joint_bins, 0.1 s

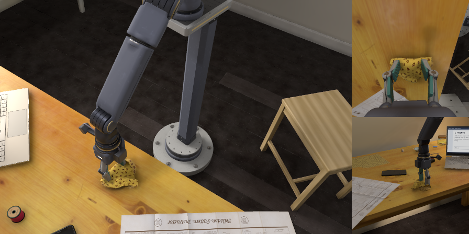R joints -30 73 -19 69 28 42 87, 607 174 27, 0 0 -100, -99 -11 0, 53. Camera 855 572 827, -50 -38 -77, -66 75 6

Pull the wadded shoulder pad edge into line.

128 128 128 128 128 128 128 140
